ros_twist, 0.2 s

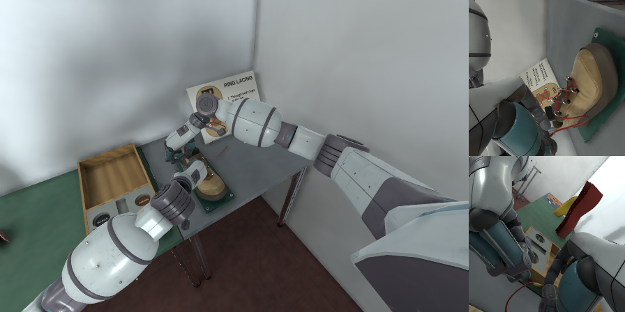R 691 -39 977, 10 21 -97, -16 97 19, 0, tips 24 48 133, 28 66 135, 9 56 79. L 627 -43 989, 82 29 -49, -34 94 -1, 7, tips 21 -39 153, 23 -77 155, 9 -54 93. Base. Head -23 45. Camera 122 -32 1536, 64 -28 -71, -40 -92 0

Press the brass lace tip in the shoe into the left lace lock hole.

right_twist: {linear: {x: 0.000, y: 0.000, z: 0.000}, angular: {x: 0.00, y: 0.00, z: 0.00}}
right_gripper: {position: 0.000}
right_thumb: {thumb_x: 0.000, thumb_y: 0.000, thumb_z: 0.000}
right_index: {index_x: 0.000, index_y: 0.000, index_z: 0.000}
right_middle: {middle_x: 0.000, middle_y: 0.000, middle_z: 0.000}
left_twist: {linear: {x: 0.000, y: 0.000, z: 0.000}, angular: {x: 0.00, y: 0.00, z: 0.00}}
left_gripper: {position: 0.007}
left_thumb: {thumb_x: 0.000, thumb_y: 0.000, thumb_z: 0.000}
left_index: {index_x: 0.000, index_y: 0.000, index_z: 0.000}
left_middle: {middle_x: 0.000, middle_y: 0.000, middle_z: 0.000}
cmd_vel: {linear: {x: 0.000, y: 0.000}, angular: {z: 0.00}}
head: {pan: 0.00, tilt: 0.00}
